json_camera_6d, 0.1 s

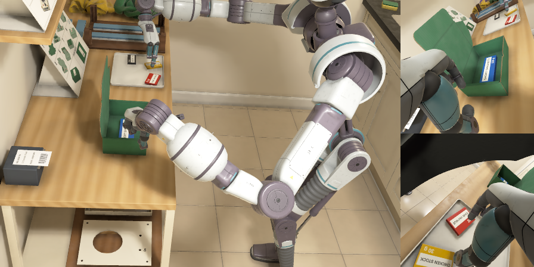R -227 -345 2316, -12 80 58, 24 59 -77, 49, tips 21 11 153, 22 105 154, 8 55 93. L -223 15 1730, -20 68 71, 52 69 -51, 23, tips 24 -28 133, 25 -89 135, 9 -54 93. Base. Camera 1246, 11 -78 -61
{"right": {"position": [-0.227, -0.345, 2.316], "rotation": [0.963, -0.054, 0.264, 0.243, 0.593, -0.768], "gripper": 0.049, "thumb": [0.021, 0.011, 0.153], "index": [0.022, 0.105, 0.154], "middle": [0.008, 0.055, 0.093]}, "left": {"position": [-0.223, 0.015, 1.730], "rotation": [0.834, -0.267, 0.484, 0.517, 0.686, -0.512], "gripper": 0.023, "thumb": [0.024, -0.028, 0.133], "index": [0.025, -0.089, 0.135], "middle": [0.009, -0.054, 0.093]}, "base": [0.000, 0.000, 0.000]}

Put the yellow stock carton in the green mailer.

{"right": {"position": [-0.222, -0.367, 2.361], "rotation": [0.917, -0.154, 0.368, 0.384, 0.589, -0.711], "gripper": 0.049, "thumb": [0.021, 0.011, 0.153], "index": [0.021, 0.105, 0.155], "middle": [0.008, 0.054, 0.092]}, "left": {"position": [-0.223, 0.015, 1.730], "rotation": [0.834, -0.267, 0.483, 0.517, 0.686, -0.512], "gripper": 0.024, "thumb": [0.024, -0.027, 0.133], "index": [0.025, -0.089, 0.135], "middle": [0.009, -0.054, 0.093]}, "base": [0.000, 0.000, 0.000]}
